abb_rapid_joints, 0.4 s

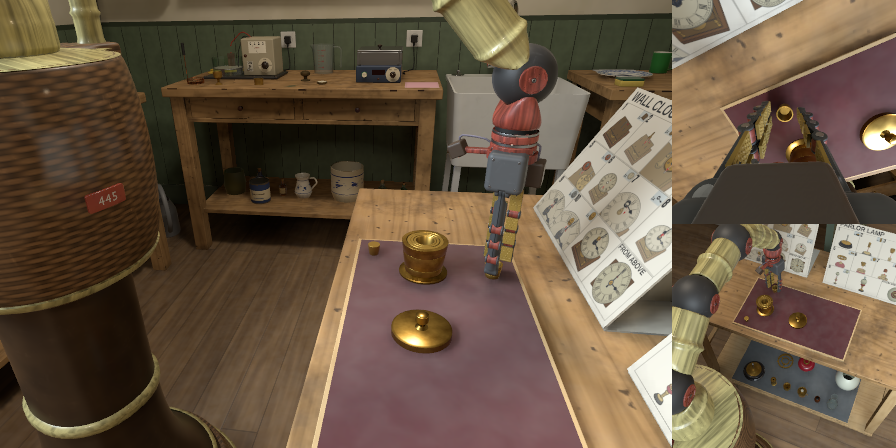R joints -25 66 20 51 0 42 25, 706 314 852, 0 0 -100, 1 -100 0, 42. Torso joints 420. Camera 797 -368 1223, -44 78 -44, 87 48 -2
MoveAbsJ [-24.9,66.1,20.3,51.4,0.0,42.0,24.6], vmax, fine, tool0;
g_MoveTo 41.9;
Set_torso [419.7];

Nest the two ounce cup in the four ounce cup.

MoveAbsJ [-24.9,66.2,20.2,51.3,0.0,42.2,24.6], vmax, fine, tool0;
g_MoveTo 21.9;
